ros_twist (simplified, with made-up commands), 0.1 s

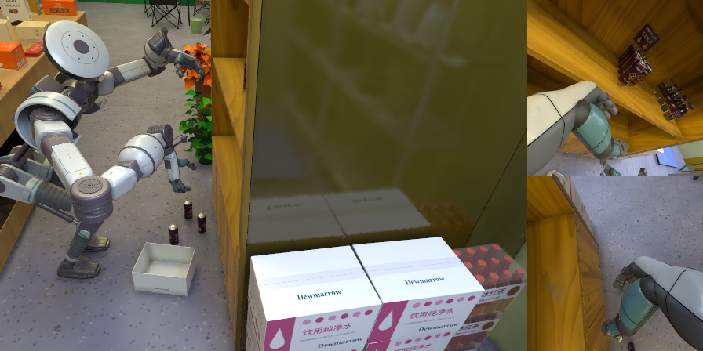R 651 -178 709, 55 47 -69, -25 -70 -67, 78, tips 21 9 153, 30 107 155, 6 108 155. L 647 75 1094, 19 -92 -35, -92 -28 25, 63, tips 21 -16 153, 30 -99 154, 6 -99 155. Base. Camera 804 -1531 1657, 11 82 -56, 99 -8 7

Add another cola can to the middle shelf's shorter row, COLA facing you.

right_twist: {linear: {x: 0.000, y: 0.000, z: 0.000}, angular: {x: 0.00, y: 0.00, z: 0.00}}
right_gripper: {position: 0.079}
right_thumb: {thumb_x: 0.000, thumb_y: 0.000, thumb_z: 0.000}
right_index: {index_x: 0.000, index_y: 0.000, index_z: 0.000}
right_middle: {middle_x: 0.000, middle_y: 0.000, middle_z: 0.000}
left_twist: {linear: {x: -0.058, y: 0.007, z: -0.235}, angular: {x: -0.26, y: -0.11, z: -0.44}}
left_gripper: {position: 0.062}
left_thumb: {thumb_x: 0.000, thumb_y: 0.000, thumb_z: 0.000}
left_index: {index_x: 0.000, index_y: 0.000, index_z: 0.000}
left_middle: {middle_x: 0.000, middle_y: 0.000, middle_z: 0.000}
cmd_vel: {linear: {x: 0.000, y: 0.000}, angular: {z: 0.00}}
